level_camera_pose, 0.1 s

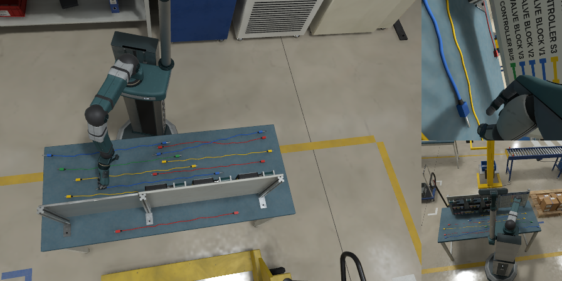R -445 1858 441, -51 84 -19, 31 -3 -95, 8, tips 15 30 124, 16 64 125, 6 44 75. Base. Camera 2802, 10 92 37, 99 -11 0
R389965360449584481531497405008t500500500i500500500m500500500 B500500500

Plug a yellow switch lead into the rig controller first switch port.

R393965359449584479532496405010t500499500i500501500
